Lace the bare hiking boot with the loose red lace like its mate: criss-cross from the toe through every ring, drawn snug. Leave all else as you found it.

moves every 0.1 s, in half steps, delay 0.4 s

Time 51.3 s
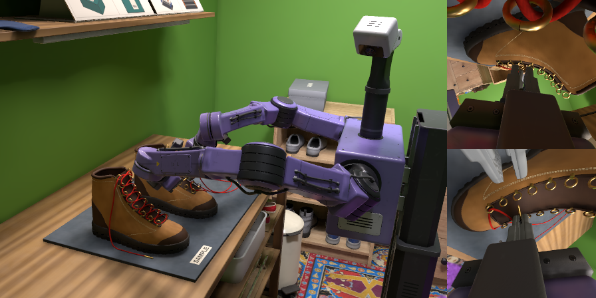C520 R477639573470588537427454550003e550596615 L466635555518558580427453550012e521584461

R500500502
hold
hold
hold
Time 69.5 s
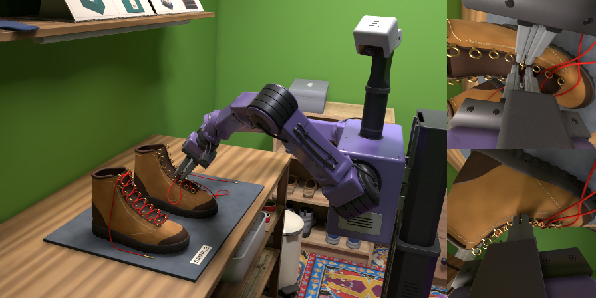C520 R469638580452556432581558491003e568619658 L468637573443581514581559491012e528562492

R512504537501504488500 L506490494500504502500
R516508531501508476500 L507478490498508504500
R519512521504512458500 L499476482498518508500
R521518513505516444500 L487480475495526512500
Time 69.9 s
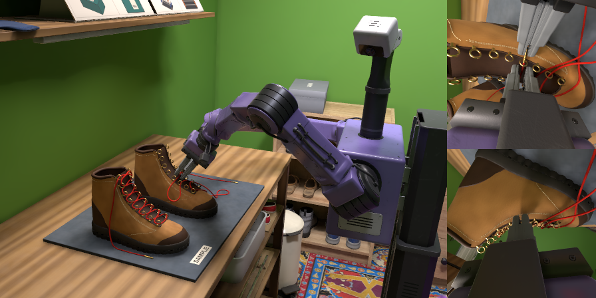C520 R470637584452556432581558491003e569619660 L468637573443581514581559491012e528562492

R522522509508518436500e470450470 L477490475495528514500
R523524511508520434500e468456466 L473496478493526514500
R529526526510520436500e474466470 L481500487495518510500
R533526548509520444500
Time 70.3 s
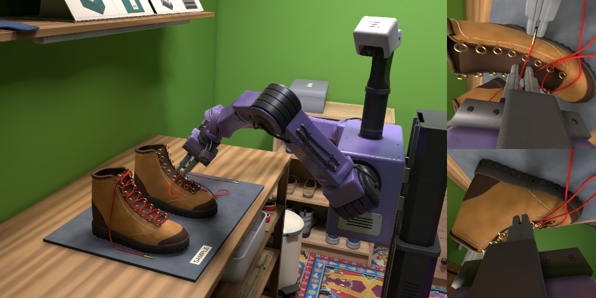C520 R473638589458563435588546487003e571618661 L469634571441579517578561486012e529561489

R540530578512514461500
R542534608513510477500
R545534629515508489500e551496551
R547534635514506493500e559502553
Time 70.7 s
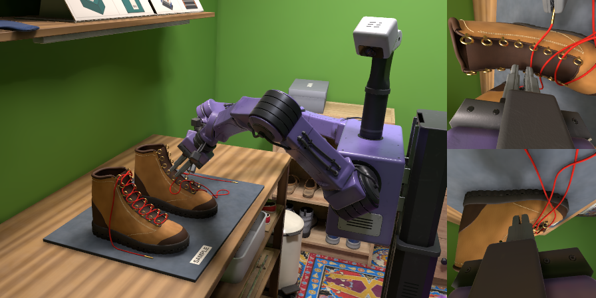C520 R477642592478578442597511478003e566611657 L465633567439576523571565473012e528563482

R549536635516506495500e561506551
R547536635516504495500e558502543 Le498504494
R547536635516506495500e554500539
R547536635516506495500e554502535
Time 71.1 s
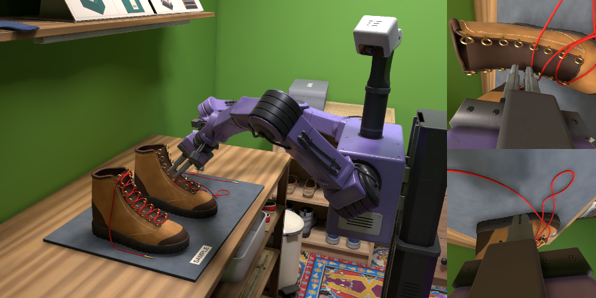C520 R483647609485585449596500472003e570608661 L465633567439576523571566473012e528563482

R546534637516506495500e550504531
R546536637516506495500e547502527
R545538633518506493500e539500520
R543540623520504493500e535502518
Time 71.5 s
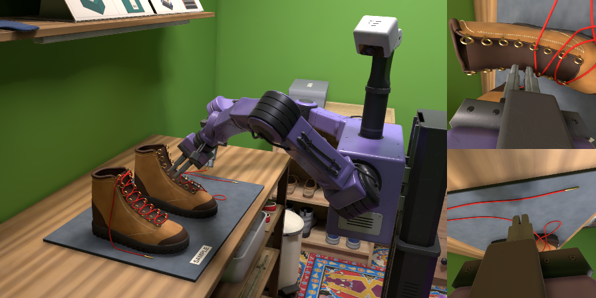C520 R491653632486589457595500469003e580609669 L465633567439576523571566473012e528563481

R538536602520502493500 Le502498498
R532532580516500493500
R519524547512500495500
hold
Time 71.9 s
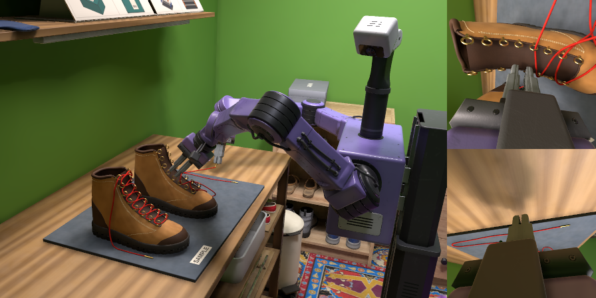C520 R499658654487593467594500465003e589610674 L465633567439576523571566473012e528564481

hold
hold
hold
hold
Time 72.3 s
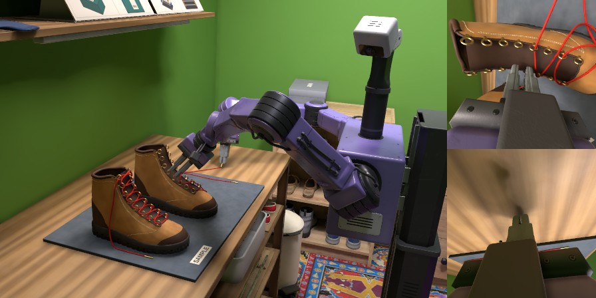C520 R503663667491596475594500465003e592612676 L465633567439576523571566473012e527564481

R495502490508500496527 L517506513496500492500
R491504479518500493500 L535510524495500484500
R488504469529500490500 L544518536491500477500
R486504465533500488500 L540524536491500477500
R486502465531500490500 L527520528495500484500
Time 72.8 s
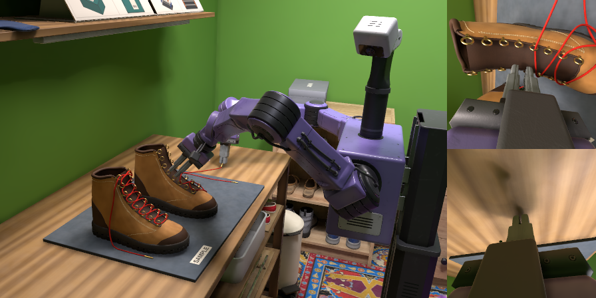C520 R503663667491597476594500465003e592612676 L465633567439576523571566473012e528564481

R488502471525500491500
R495502482516500495500 L504504504
R498502492
hold
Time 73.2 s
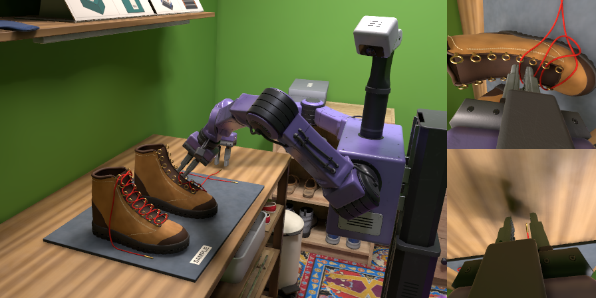C520 R502664662497600491594500465030e588609674 L472635573448583520578556470012e527563486

hold
hold
hold
hold
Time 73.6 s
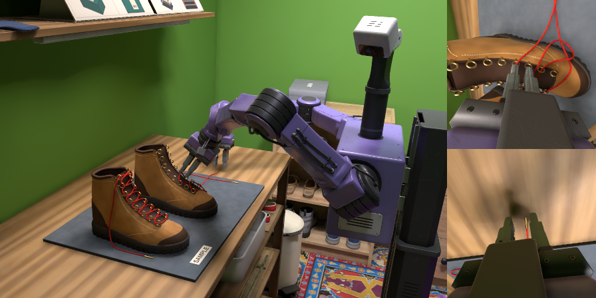C520 R500663659500600500594501465030e584607671 L472636574450584520579554470012e526564488

R500502496500502500492
R495506478498506500500
R490510455498510498500
R491518451498510498500
R492522460
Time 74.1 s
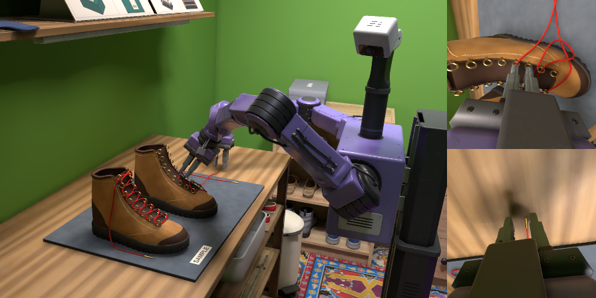C520 R500664659500600500594501465030e584607671 L472636574450584520579554470012e526564488

R495518478500504500500
hold
hold
hold
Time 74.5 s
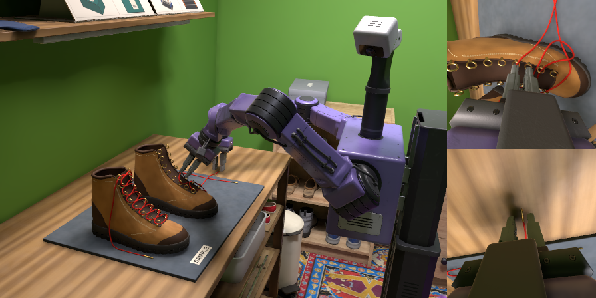C520 R499665653501600500592499460022e582606670 L472636574450584520579554470012e526564488

R500502500500500500478
hold
hold
hold
hold
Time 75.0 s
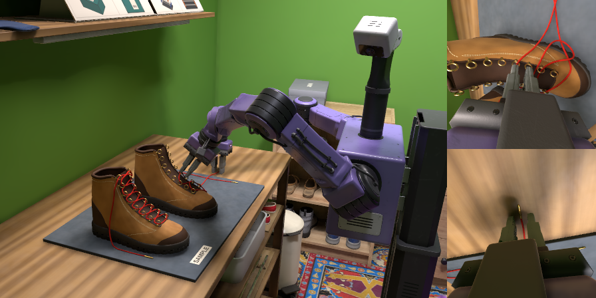C520 R499667651500600500591499459022e580607669 L472636574450584520579554470012e526564488

hold
R502478502500498502500
R504450504502492504500e516484507
R510414509506480508500e525470511
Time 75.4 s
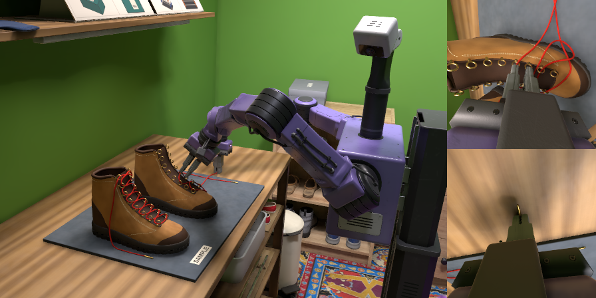C520 R499667652501600500591499459003e580607669 L472636574450584520579554470012e526564488

R515388513509468513500e537464516
R523370519513460519500e551456521
R529358522515458523500e557456521
R537356524521468525500e567458522
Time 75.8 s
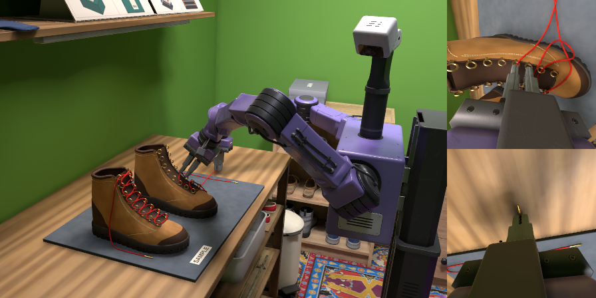C520 R499662652499600500592501461003e581606669 L472636574450584520579554470012e526564488

R543354526525480527500e567458518
R548356529526494530500e569462516
R552356529528500532500e567464512
R554358529528504534500e566470510
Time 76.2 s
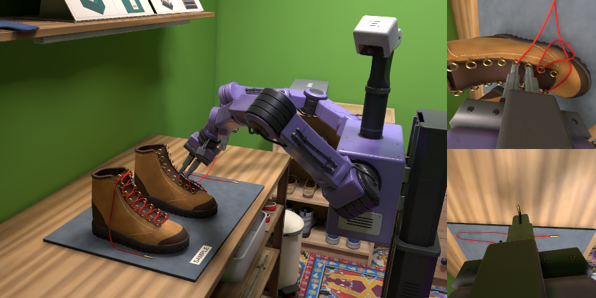C520 R503640655487599506598514483003e589600673 L472636574450584520579554470012e526564488

R554356529530506534500e560472505
R554356529530508534500e554474503
R554356529530508534500e548474499
R554354529530506534500e544476498
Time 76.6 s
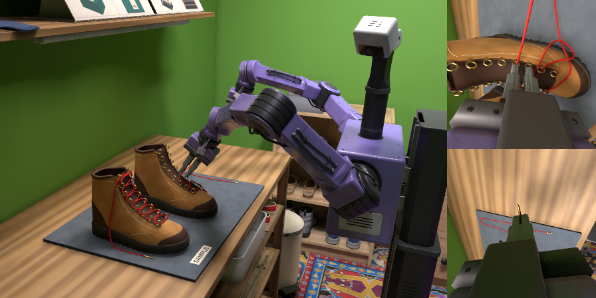C520 R511616660469593520594533492003e601594676 L472636574450584520579554470012e526564488

R556354529530506534500e538478496
R556352529530506534500e534480496
R557356527528506534500e528480494
R553366525526506532500e522480493
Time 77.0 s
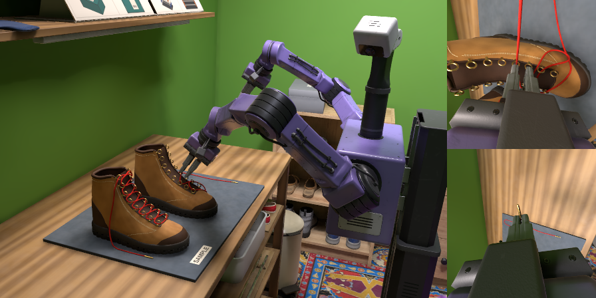C520 R520592664453581536585552495003e610590677 L472636574450584520579554470012e526564488

R547380523524506529500e516484495
R537406518521504523500
R527430514515502517500
R516462509 L500504500
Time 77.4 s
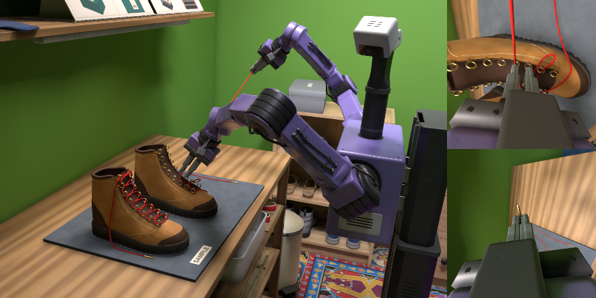C520 R529567669440563549573568503003e617587676 L472636574450584520579554470012e526564488

R508482504504502504500
hold
R500502500
hold
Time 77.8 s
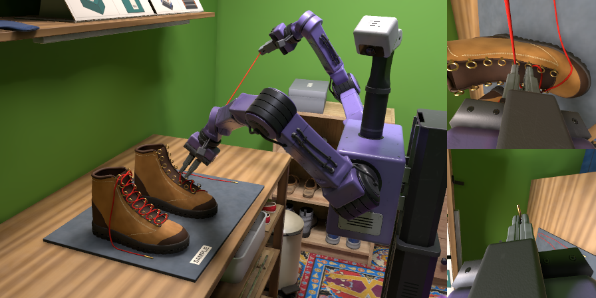C520 R535551672434549557564576510003e619585676 L472636574450584520579554470012e526564488

hold
R502502500
R504498504
R506496506
R508494508
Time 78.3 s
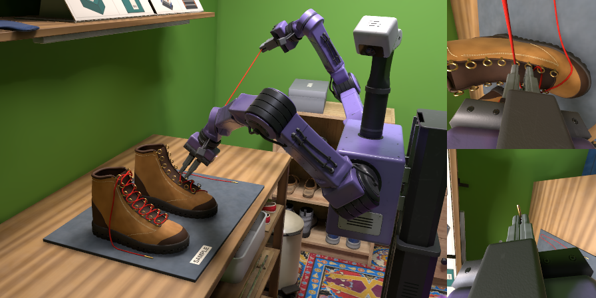C520 R536549672434547558563577510003e620584675 L472636574450584520579554470012e526564488

R508494508
R507494510
R500502500
hold
hold
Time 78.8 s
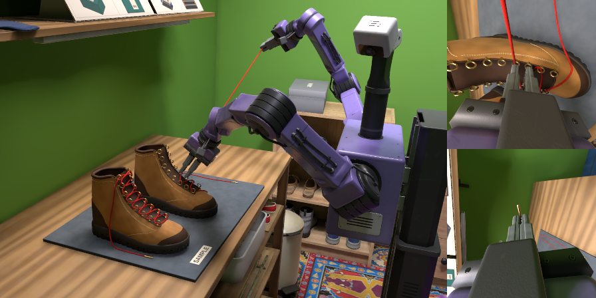C520 R536549673434547558564577510003e620584675 L472636574450584520579554470012e526564488

hold
hold
hold
hold
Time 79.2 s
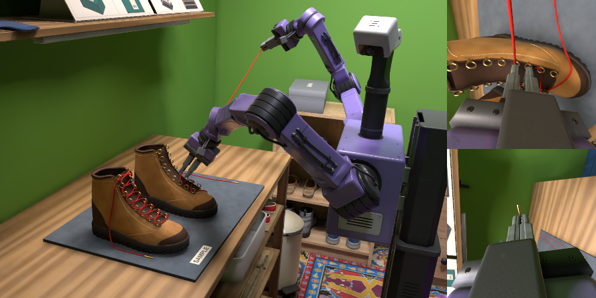C520 R537548674434547558563577510003e620584675 L472636574450584520579554470012e526564488

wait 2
R502500502
R504498506
R506494508
R508494508
R500502500
hold
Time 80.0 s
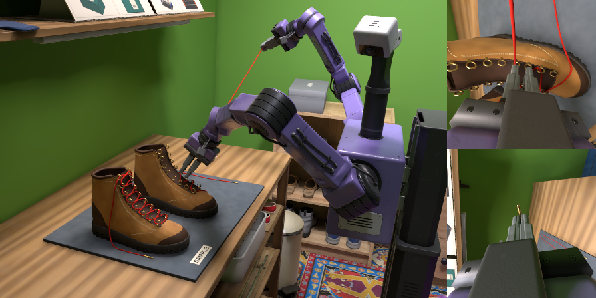C520 R537548674434547558563577510003e620584675 L472636574450584520579554470012e526564488

hold
R500504498
hold
hold
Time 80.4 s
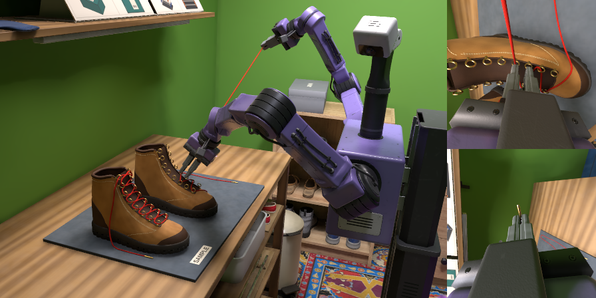C520 R537548674434548558563577510003e620584675 L472636574450584520579554470012e526564488

hold
R485520487502490492500 L513482491502498498500
R467542472503480482500 L523462479504490494500
R443572451506468468500 L522456465517466481500
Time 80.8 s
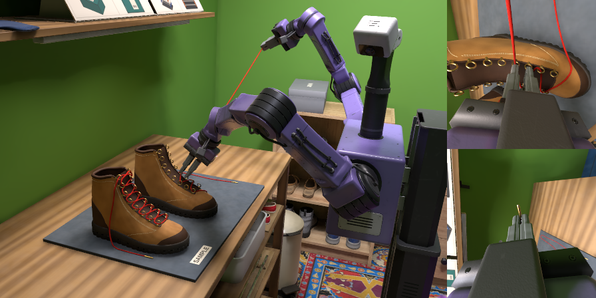C520 R537548674434547558563577510003e620584675 L472636574450584520579554470012e526564488

R427590436506460460500 L511464455532438466500
R414606425509452452500e444498495 L499478450543418452500e510498457
R406616421509448448500e432498492 L491484449547408447500e507504454
R406620419509446446500e421498488 L487488451549406447500e505508454
R408620419507446446500e415496481 L487488451549406447500e509506454
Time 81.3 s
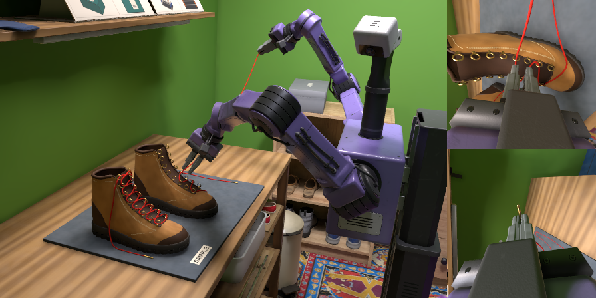C520 R533553671433552553568571517003e619585676 L475631572451585519582552476012e529561485

R410620419509446446500e407498475 L489484453549406447500e511508451
R410618419509446448500e400502466 L488484455549406447500e511510451
R412614417513442451500e396506460 L486484455549408447500
R419606413519436455500e396512454 L482486459549410445500
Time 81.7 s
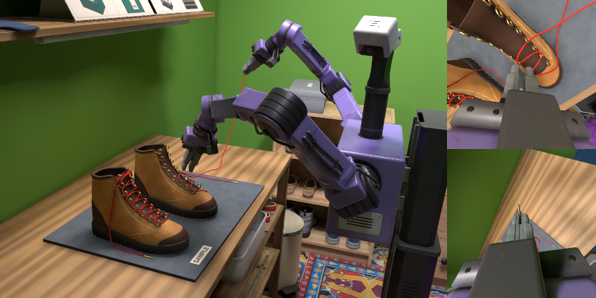C520 R518571658437568538577548541003e609584674 L474628563467592522591526531012e531561478

R433588408532424466500e410520459 L477496475550418437500
R447568403541412478500e424526464 L470508494554426429500
R457552401547404487500e438530468 L463520512558434423500
R459548402549400489500e442534469 L459524520562438421500
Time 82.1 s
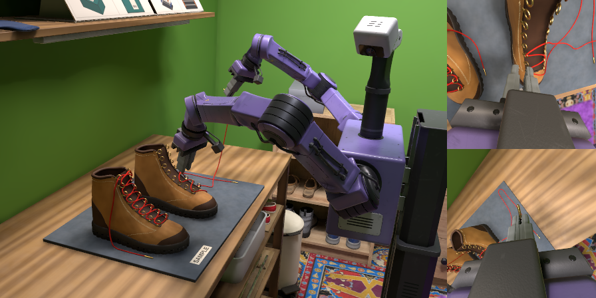C520 R503591644452584524571522567003e593585670 L472624556480592534562485577012e532563469

R461546400549400491500e442536465 L457522522562442423500
R462546398549400491500e442538461 L457518520560444427500
R462546398549400491500e442540457 L463514516549454439500
R462548398549402491500e443540451 L471512512539464452500
